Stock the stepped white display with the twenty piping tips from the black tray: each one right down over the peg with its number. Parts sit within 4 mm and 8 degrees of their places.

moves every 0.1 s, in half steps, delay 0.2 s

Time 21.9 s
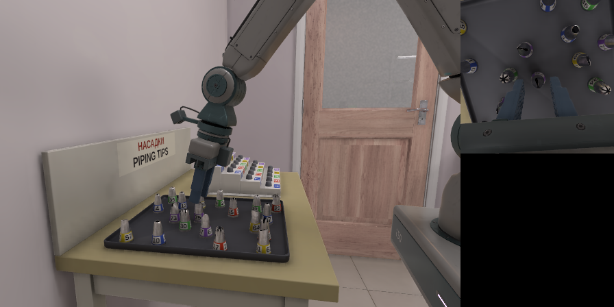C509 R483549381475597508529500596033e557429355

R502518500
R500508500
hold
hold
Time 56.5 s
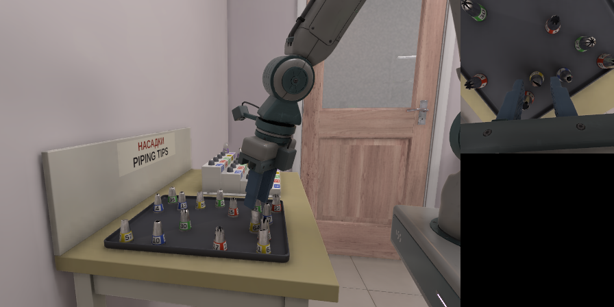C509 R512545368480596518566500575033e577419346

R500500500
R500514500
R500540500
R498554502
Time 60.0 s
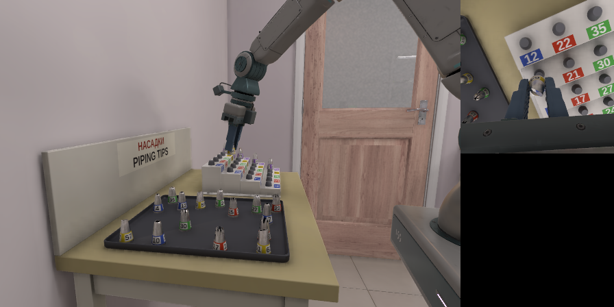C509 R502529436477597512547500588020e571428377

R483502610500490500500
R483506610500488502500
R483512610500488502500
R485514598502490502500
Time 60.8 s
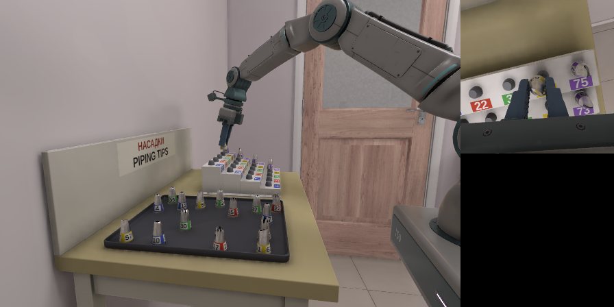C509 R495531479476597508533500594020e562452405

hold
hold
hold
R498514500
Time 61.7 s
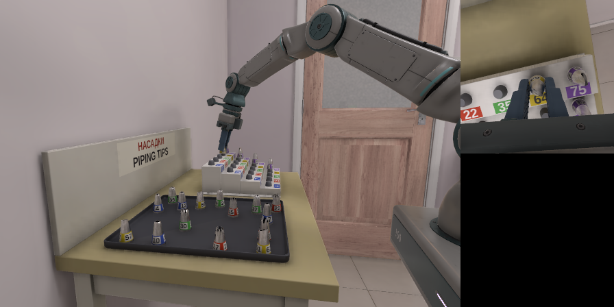C509 R495536481476597509533500594020e560456408

hold
hold
R500500500
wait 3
R500500500500500500513
hold
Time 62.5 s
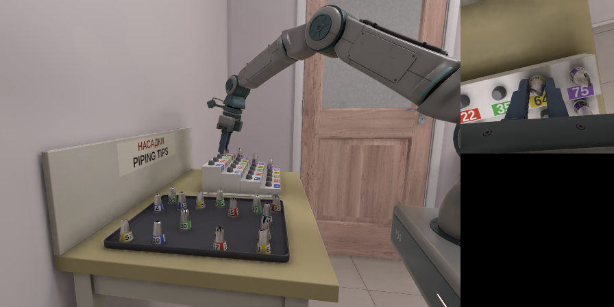C509 R495537480476597509533500594020e560456408

hold
hold
R500492500
R500472500
R500450494
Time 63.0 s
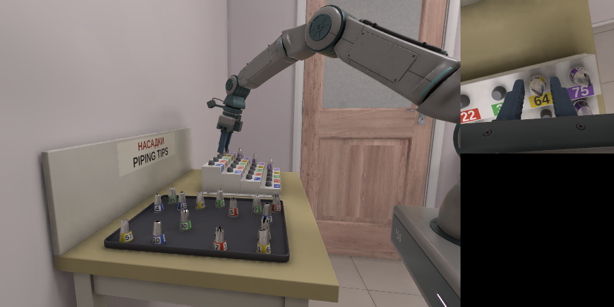C509 R495537480476597509533500594033e560456408

R504432478500498500500
R506436452
R511464420500498498500
R513492398498498498500
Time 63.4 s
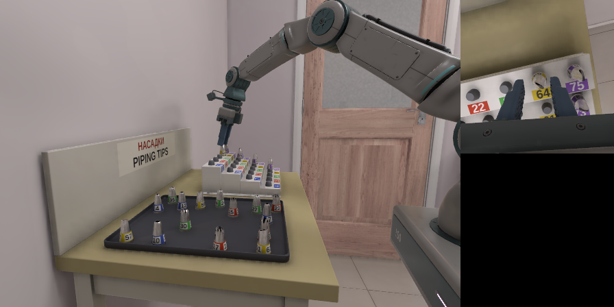C509 R495530480476597509533500594033e562453405

R515506390498496498500
R517508388498496498500
R517508388500496498500
R517510388500496496500
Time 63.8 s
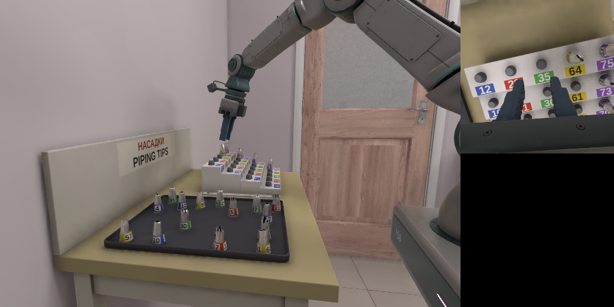C509 R497524460476597508531500595033e566439393

R517510390
R515512390498496498500
R515514390498496498500
R517514390
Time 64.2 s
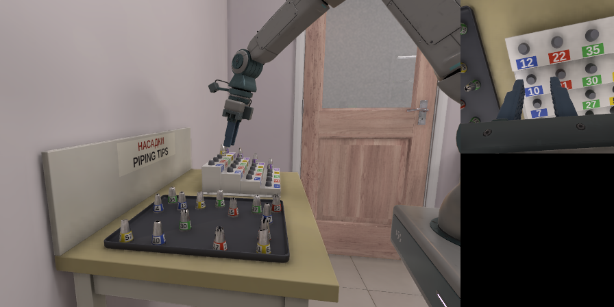C509 R501526438478597507529499596033e571429380

R517514390498498496500
R517514390498496496500
R515516390
R515518390500496498500
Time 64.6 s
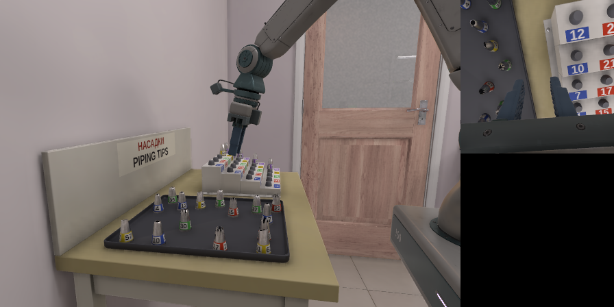C509 R504529415479598506527500596033e576423368

R515518390500496498500
R515520392498496498500
R515522392498496498500
R517522392
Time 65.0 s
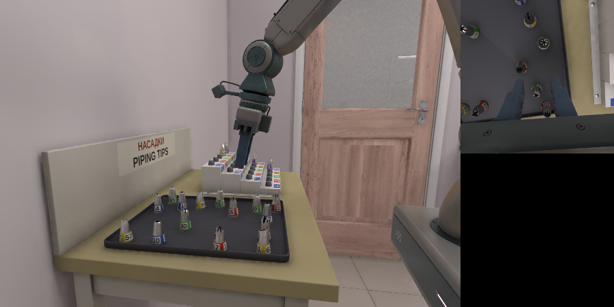C509 R507533393480598506524499597033e580420359

R517524392500498496500
R515526392498496496500
R515532394
R513534404498496498500
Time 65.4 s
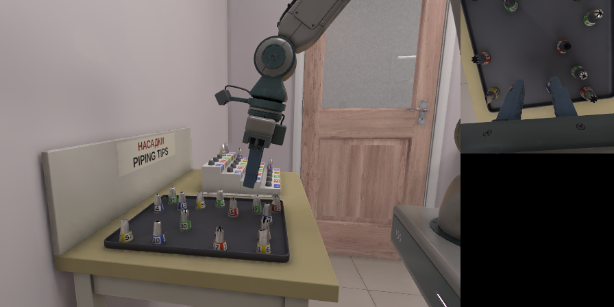C509 R510537373481598505522500597033e582418352

R511532426
R506526452
R504514478
hold
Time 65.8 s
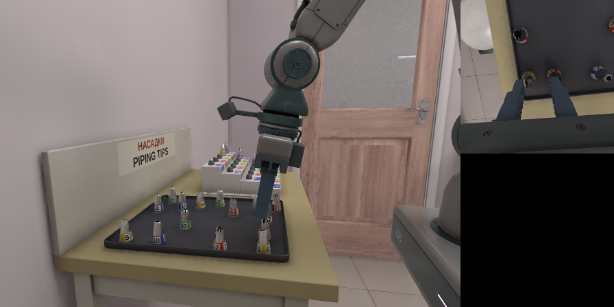C509 R513544351483598504520500598033e580419348

hold
hold
R500500500
R500510500
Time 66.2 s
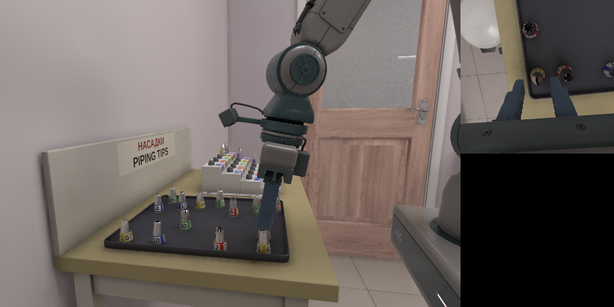C509 R513546348483598503520500598033e578419347

R498534500
R498552500
R498550500
R500532500
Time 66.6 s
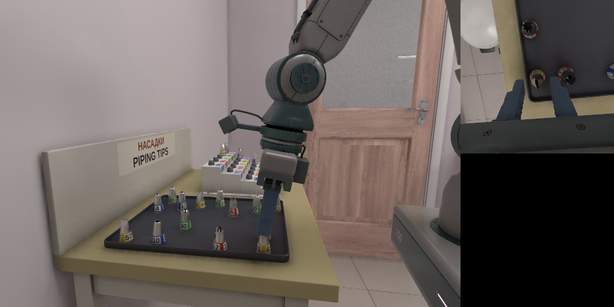C509 R513550348483598503520500598033e576420348

R502514500
hold
R500500500
hold
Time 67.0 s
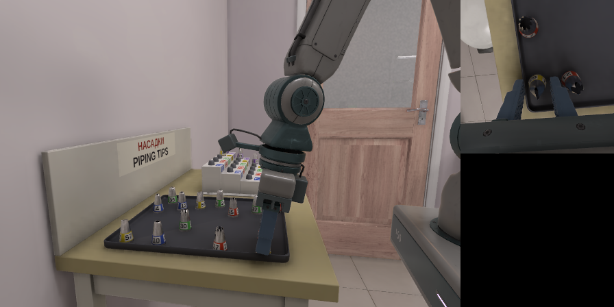C509 R513556348483598503520500598033e568422348

R498500500500500500483
R500500500
hold
hold
hold
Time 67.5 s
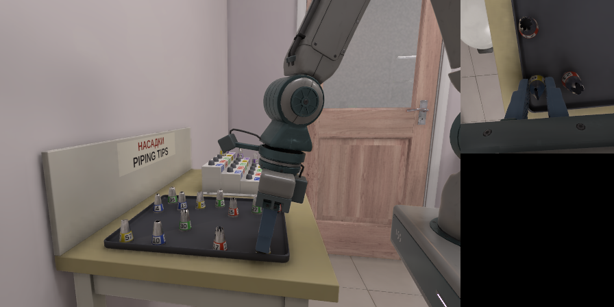C509 R513556348483598503520500598020e568422348

hold
R500492500
R500468500
R500442510
R500420530
R498418554
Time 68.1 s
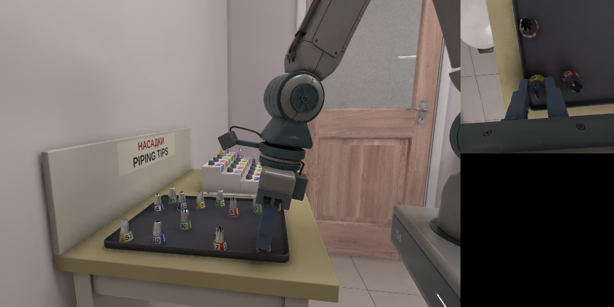C509 R513553348483598503520500598019e571421348

R495432582
R495452602
R497466612
R497474614
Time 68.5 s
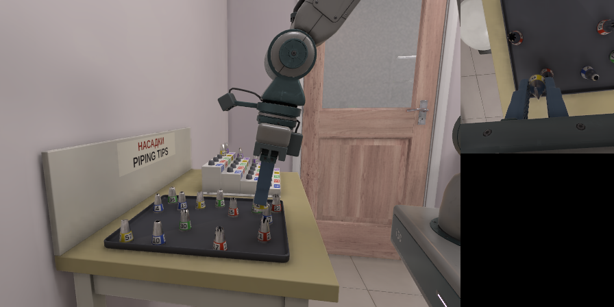C509 R512538358483598503520500598019e584418348

R497480614
R495484616
R495486618
R497490618
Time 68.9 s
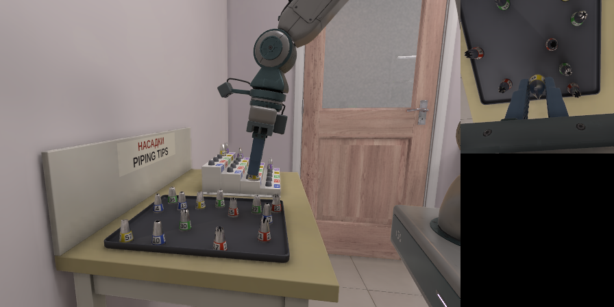C509 R512532381483599503520500598019e584418353

R497494616
R495496616
R495496616
R495500618
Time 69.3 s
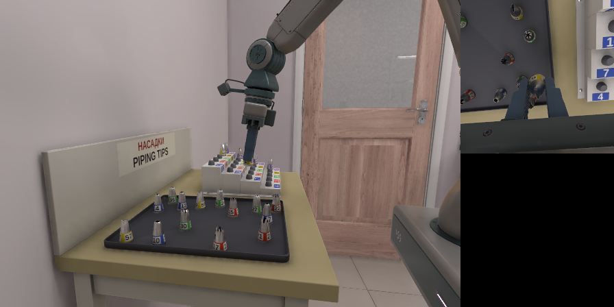C509 R511530405483599503520500598019e580421362

R497502618
R497504618
R495506616
R495510616
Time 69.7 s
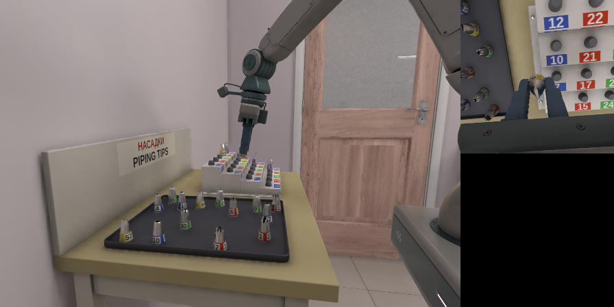C509 R511530429483599503520500598019e574426375

R497514616
R497516616
R497520616500500502500
R497522606
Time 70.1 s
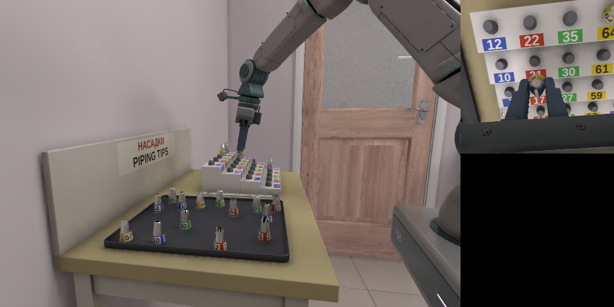C509 R510531453484599503520500598019e569435389

R497520584
R498514556
R498506526
R500502508
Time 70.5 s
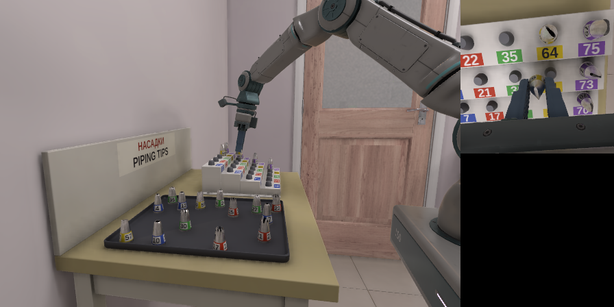C509 R509536474483599502520501598019e566448404

hold
hold
R500512498
R500524498
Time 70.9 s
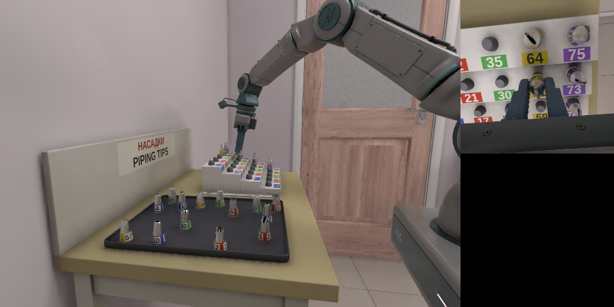C509 R509537478483598503520500598019e565451406

R498528500
R498522500
R500514500
hold
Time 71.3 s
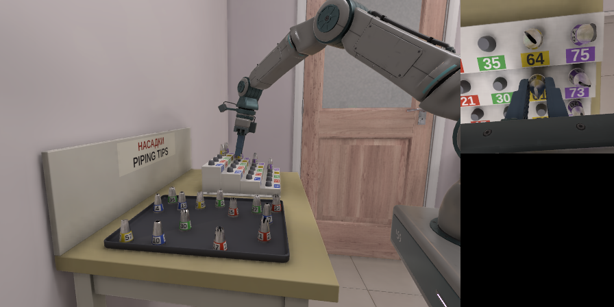C509 R509540478483599503520500598019e565452407

hold
R500502500500500500514
hold
R500500500
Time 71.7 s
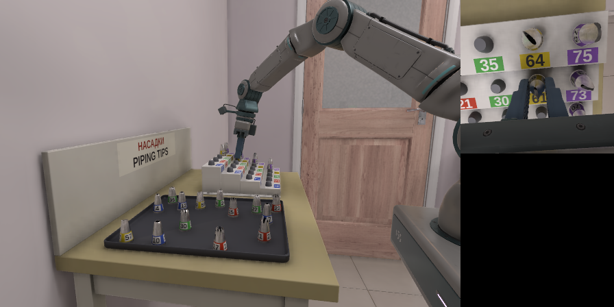C509 R509542477483598503519500598019e564453407

hold
R500486500
R500466500
R498442492
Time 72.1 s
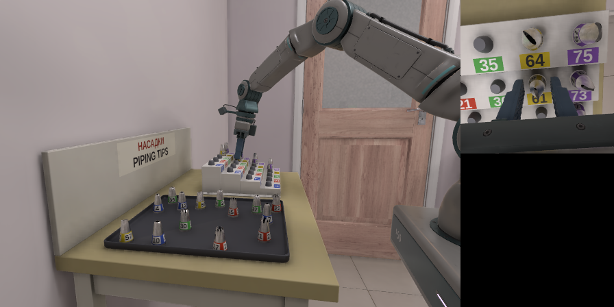C509 R509542477483598503519500598033e564453407

R492424476
R482430452502500502500
R475458424
R469488406500500502500
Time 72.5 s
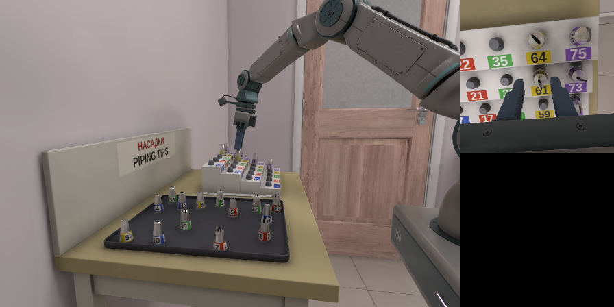C509 R508532476483598503520500598033e566448404

R465504400500498502500
R465514400
R467518400500500502500
R467522402500500504500
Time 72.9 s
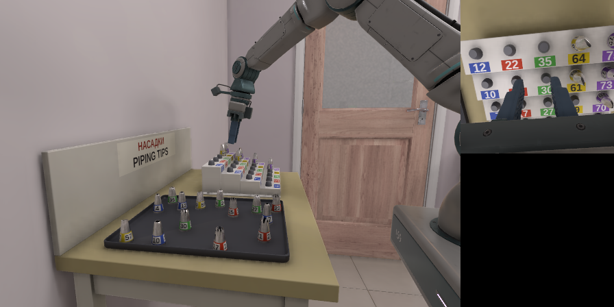C509 R502527458481598504519500598033e566439392

R467524402500500504500
R467526402
R467528404500500502500
R469530404500500504500
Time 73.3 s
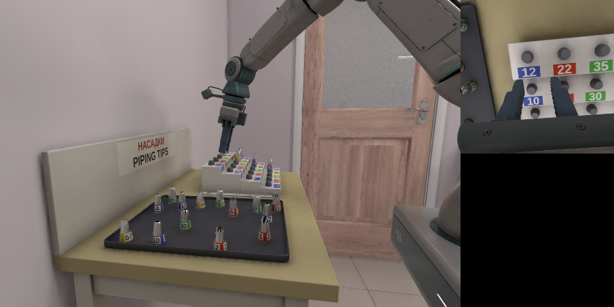C509 R496531438479598504519500598033e565433383

R469532406
R469534406500500502500
R467536406500500502500
R471534418
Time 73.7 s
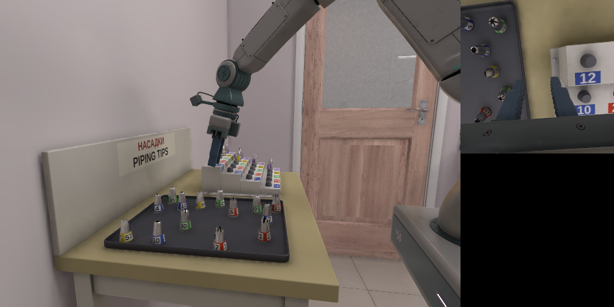C509 R489537419477597505519500598033e563431375

R479530436500500502500
R488520462500500502500
R496510482
hold
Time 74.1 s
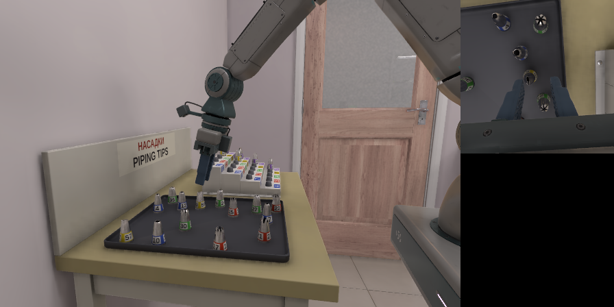C509 R483544402475597505519500598033e558431369

hold
hold
R498526502
R498550502
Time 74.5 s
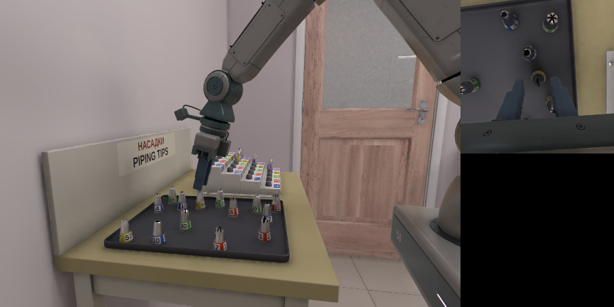C509 R482546400475597505519500598033e558431368

R498556502
R500538502
R500518500
hold
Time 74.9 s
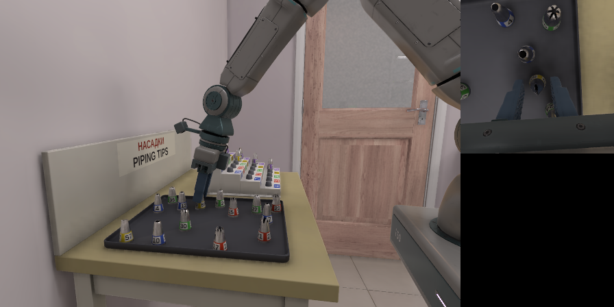C509 R482554400475597505519500598033e554435371

R500500500
hold
hold
hold
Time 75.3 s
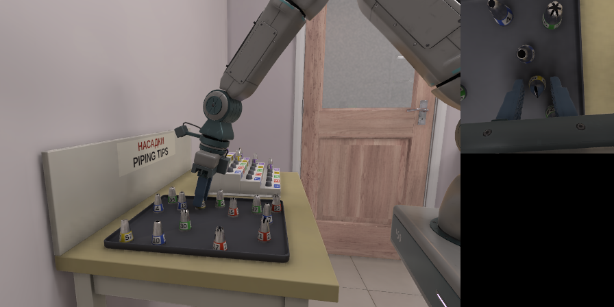C509 R482556400475597505519500598033e553436372

R500500500500500500482
hold
hold
hold
hold
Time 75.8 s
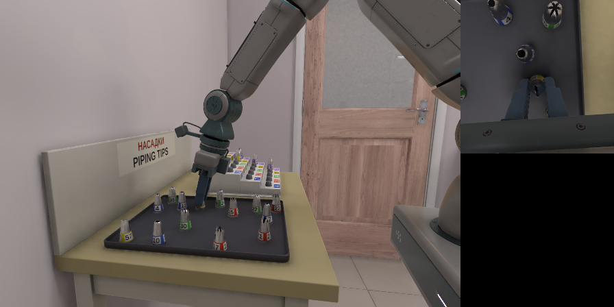C509 R482555400475597505519500598019e553436372

hold
R500488500
R500466500
R506442510
R516424530
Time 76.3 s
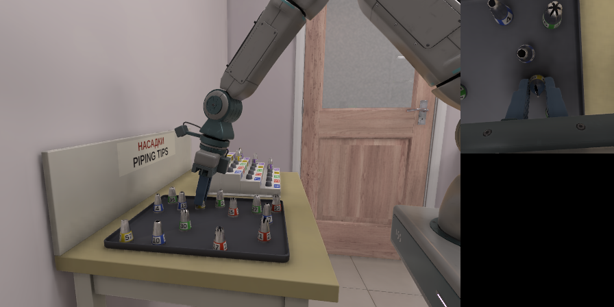C509 R482555400475597505519500598019e553435371

R528422554
R537434572
R545454582
R547466588
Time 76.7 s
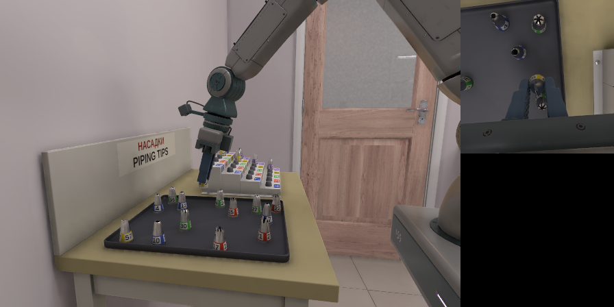C509 R485541405475597505519500598019e561430370

R549474592
R551480594
R551488594
R551494594
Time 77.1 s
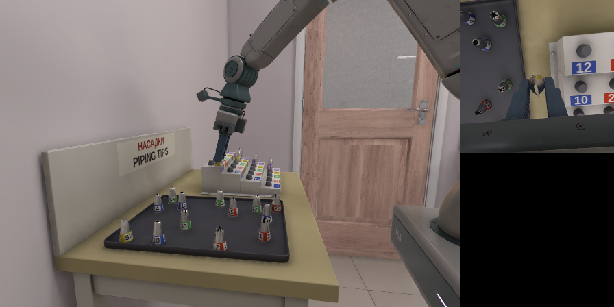C509 R494533423475597505519500598019e568429375

R551500594
R551504594
R551510594
R551516594502500502500
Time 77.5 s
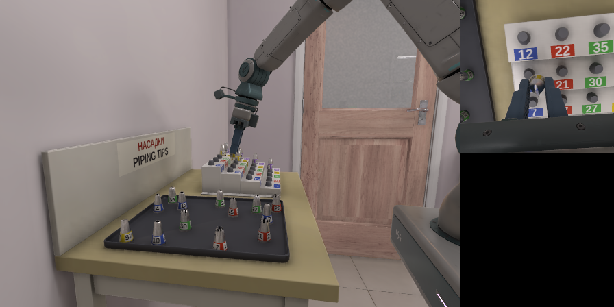C509 R505532442475597505519500598019e572431384

R549524592
R549532590
R541536578
R533532560
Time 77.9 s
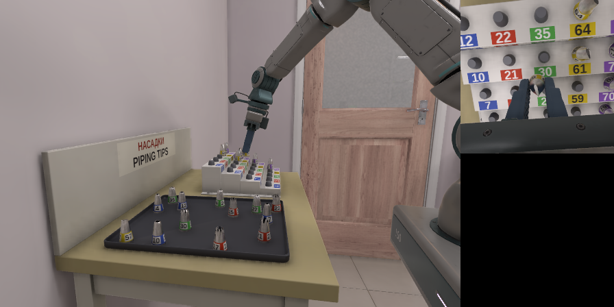C509 R516534461474597505519500598019e575436395

R520520536
R508510516
hold
hold
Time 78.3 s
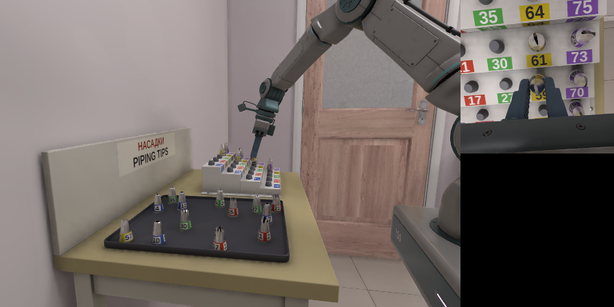C509 R523541474474597505519500598019e576443404

hold
R502512498
R502524498
R502528500
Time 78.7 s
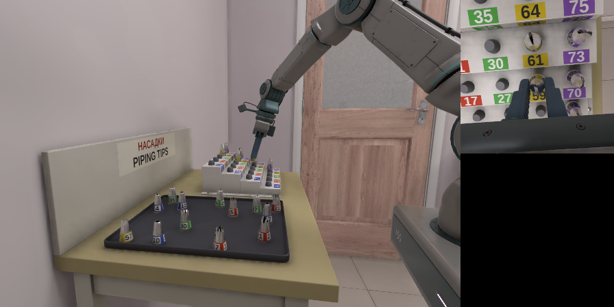C509 R523541475474597505519500598019e576443404

R500520502
R500512500
hold
hold
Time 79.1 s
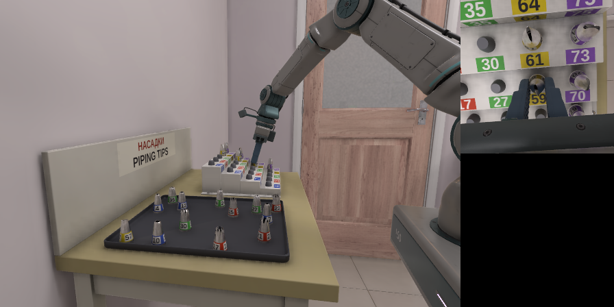C509 R523546475474597505519500598019e576445406

R500502498498500500514
hold
hold
hold
R500486500
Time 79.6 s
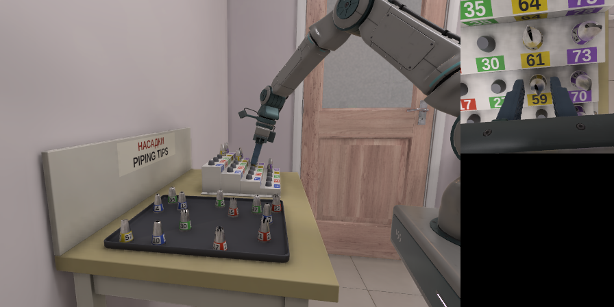C509 R523546475474596505519500598033e576445406

R500464500
R494440492
R484424474
R468430450
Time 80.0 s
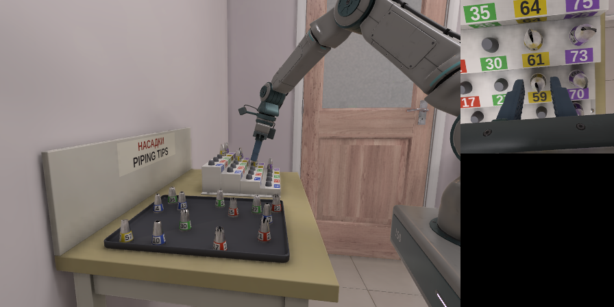C509 R523542475474597505519500598033e576444405

R455452426
R445476410
R441490403
R443496404
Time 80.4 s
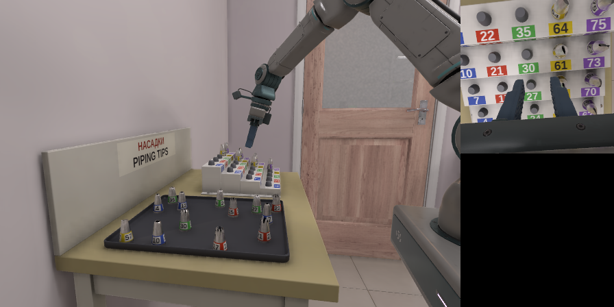C509 R516530463474596505519500598033e576437396

R443500406
R443504406500500498500
R441506403
R441508405
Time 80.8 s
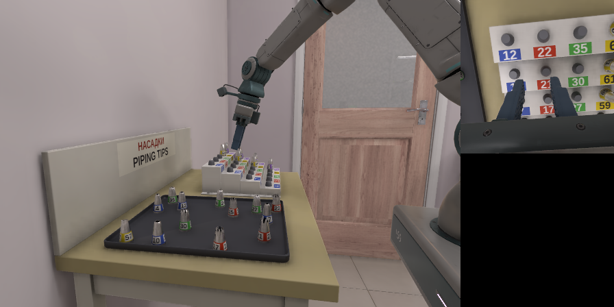C509 R504529444474596505519500598033e573431385

R443508406
R443510406
R443512404
R443514406
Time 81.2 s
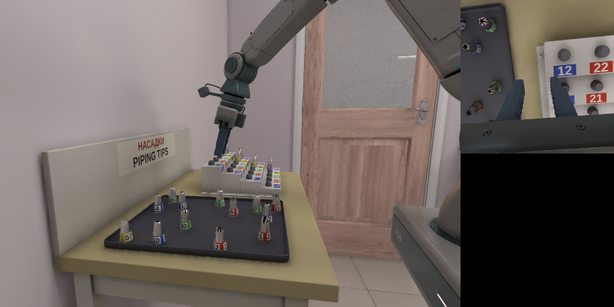C509 R492531424475597505519500598033e568429377

R443514408
R443516408
R443516406
R443518406
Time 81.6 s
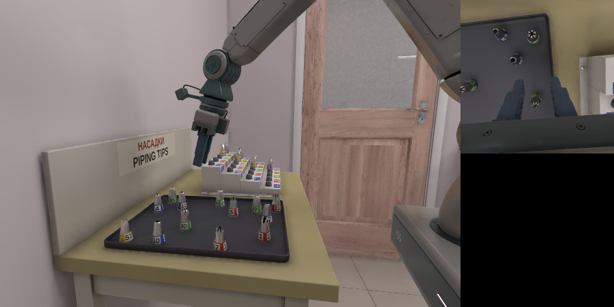C509 R480534405475597505519500598033e562429370

R443520408
R443520408
R443522408
R445524408
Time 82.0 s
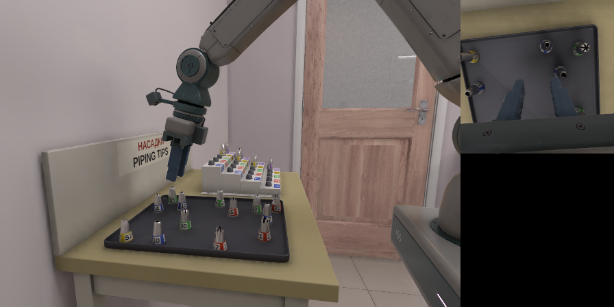C509 R468538386475597505519500598033e554432362

R445526408
R451526418
R461524436
R476516462
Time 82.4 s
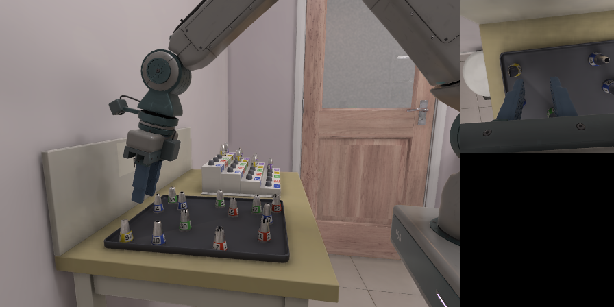C509 R457542367475597505519500598033e545436354

R490506484
hold
hold
hold
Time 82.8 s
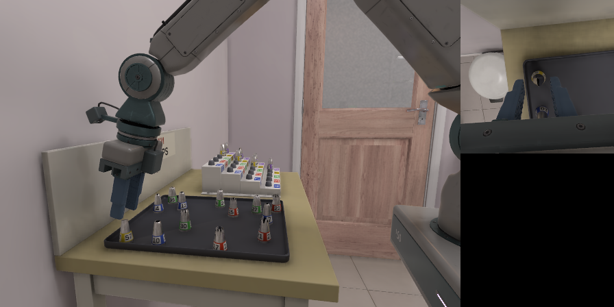C509 R452545360474597505519500598033e540440349

R498528502
R498552504
R498558504
R500538502
R502518500
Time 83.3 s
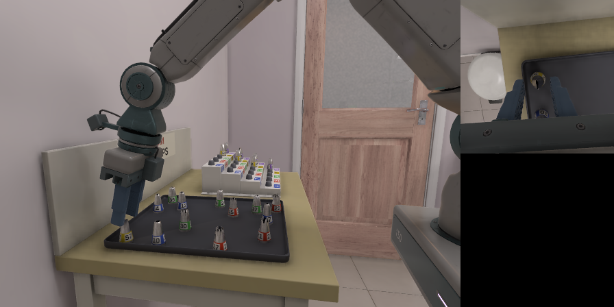C509 R452550360474597505519500598033e538442350

hold
hold
hold
R500500500500500500483
